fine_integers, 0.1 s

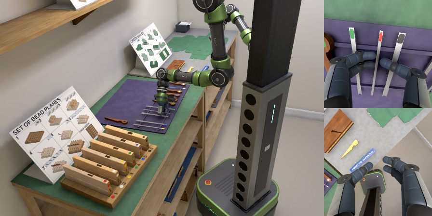R 502 -271 219, 34 -6 -94, -18 -98 0, 22, tips 0 -20 146, 12 19 147, -12 19 147. L 295 372 8, 2 -3 -100, -55 83 -4, 8, tips 0 12 128, 12 -13 131, -12 -13 131. Base. Camera -841 1158 972, 69 -47 -55, -61 -79 -8
50221,-27090,21888,30536,-2736,5376,2228,0,-2030,14568,1152,1908,14652,-1151,1908,14652,29463,37177,822,-9069,29909,-514,803,0,1233,12771,1151,-1285,13062,-1152,-1276,13058,0,0,0

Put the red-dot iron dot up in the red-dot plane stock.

50273,-27051,21884,30513,-2727,5383,2216,0,-1989,14584,1152,1878,14646,-1152,1877,14646,29486,37123,433,-9064,29916,-567,1123,0,1569,13055,1151,-1290,13072,-1151,-1293,13070,-2,1,2
